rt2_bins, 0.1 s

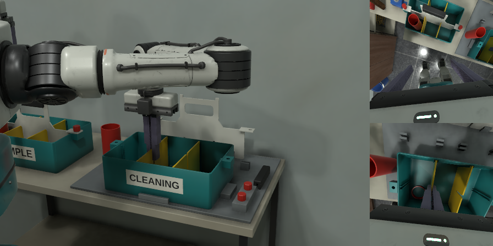R 337 -405 923, 0 0 -100, -44 -90 0, 3. L 369 -5 1147, 0 0 -100, 0 -100 0, 128. Base. Camera -713 -421 1376, 94 -6 -33, -7 -100 -2

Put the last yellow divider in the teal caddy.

0 128 128 128 128 128 128 191 128 128 128 128 128 128 0 128 128 128
